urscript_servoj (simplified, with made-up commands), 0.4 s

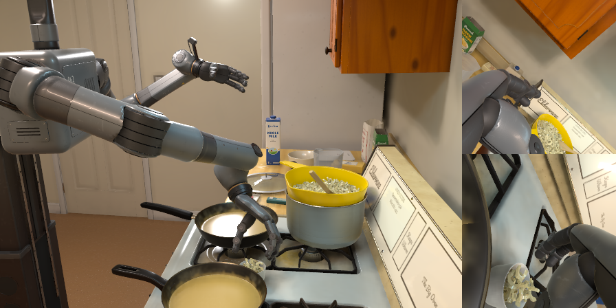R joints 68 30 -85 71 -144 93 -107, 572 -157 994, -22 -52 -82, 92 -38 -1, 78, tips 17 -1 124, 28 94 124, 6 94 125, -17 94 121. L joints -11 50 32 115 -85 57 -123, 502 309 1373, 36 -90 -24, -89 -41 19, 96, tips 17 13 122, 29 -106 123, 6 -107 125, -18 -107 121. Torso joints 869. Base. Camera 568 -1065 1507, -5 96 -28, 100 4 -3
right: servoj([1.1824, 0.5305, -1.4791, 1.2367, -2.5049, 1.6246, -1.8636])
right: rq_move(48)
right: set_thumb([0.017, -0.001, 0.124])
right: set_index([0.028, 0.094, 0.124])
right: set_middle([0.006, 0.094, 0.125])
right: set_ring([-0.017, 0.094, 0.121])
left: servoj([-0.1848, 0.8718, 0.5628, 2.0066, -1.4913, 0.9909, -2.1411])
left: rq_move(0)
left: set_thumb([0.017, 0.013, 0.122])
left: set_index([0.029, -0.106, 0.123])
left: set_middle([0.006, -0.107, 0.125])
left: set_ring([-0.018, -0.107, 0.121])
set_torso([0.869])
set_base([0.000, 0.000, 0.0000])

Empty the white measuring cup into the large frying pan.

right: servoj([1.1435, 0.4788, -1.4946, 1.1337, -2.5224, 1.5785, -1.8447])
